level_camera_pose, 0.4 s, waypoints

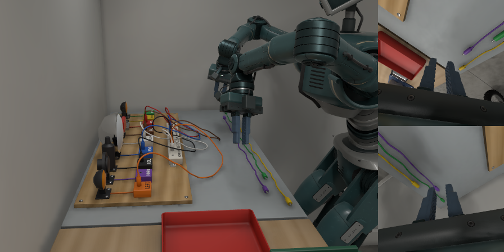R 123 351 1525, -11 91 40, -95 -21 22, 18. L 140 351 981, -4 90 -44, 89 23 39, 18. Base. Camera 494, 0 30 95, 100 0 0
R531588631489591540405479522018 L535588495496590456589523539018 B500500500

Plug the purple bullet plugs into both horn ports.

R540597650494572569400498494018 L550597500505572431600502509018
